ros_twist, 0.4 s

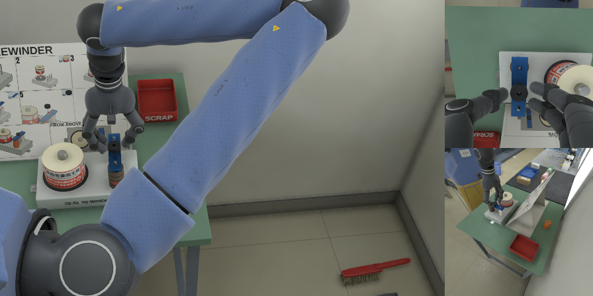R 560 -128 152, 0 0 -100, -23 97 0, 34, tips 0 -29 177, 15 27 178, -15 27 178. Camera -440 -446 1203, 70 4 -71, 12 -99 7

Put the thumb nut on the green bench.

twist: {linear: {x: -0.002, y: 0.000, z: -0.003}, angular: {x: -0.02, y: 0.00, z: -1.79}}
gripper: {position: 0.034}
thumb: {thumb_x: 0.000, thumb_y: 0.000, thumb_z: 0.000}
index: {index_x: 0.000, index_y: 0.000, index_z: 0.000}
middle: {middle_x: 0.000, middle_y: 0.000, middle_z: 0.000}
